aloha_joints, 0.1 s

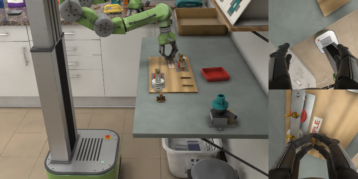R joints -18 -1 46 58 142 114 -37, 545 -49 39, 16 5 -99, -94 -30 -16, 0, tips 19 -6 146, 18 7 146, -18 6 146, -18 -8 146. L joints -10 -54 92 80 73 -162 141, 362 145 167, 0 -2 -100, -52 -85 2, 126, tips 18 74 147, 18 -74 147, -18 -74 147, -18 74 147. Torso joints 811. Base. Camera 458 -1664 726, -6 88 -48, 100 5 -3
[-0.168, -0.937, 1.601, 1.395, 1.281, -2.821, 2.457, 1.00, 0.018, 0.074, 0.147, 0.018, -0.074, 0.147, -0.018, -0.074, 0.147, -0.018, 0.074, 0.147, -0.312, -0.025, 0.808, 1.010, 2.480, 1.992, -0.652, 0.00, 0.019, -0.006, 0.146, 0.018, 0.007, 0.146, -0.018, 0.006, 0.146, -0.018, -0.008, 0.146, 0.811, 0.000, 0.000, 0.000]

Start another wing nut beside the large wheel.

[-0.169, -0.939, 1.601, 1.398, 1.280, -2.821, 2.457, 1.00, 0.018, 0.074, 0.147, 0.018, -0.074, 0.147, -0.018, -0.074, 0.147, -0.018, 0.074, 0.147, -0.284, -0.078, 0.924, 1.023, 2.410, 2.125, -0.840, 0.00, 0.019, 0.000, 0.143, 0.018, -0.002, 0.142, -0.018, -0.003, 0.142, -0.018, 0.001, 0.142, 0.811, 0.000, 0.000, 0.000]
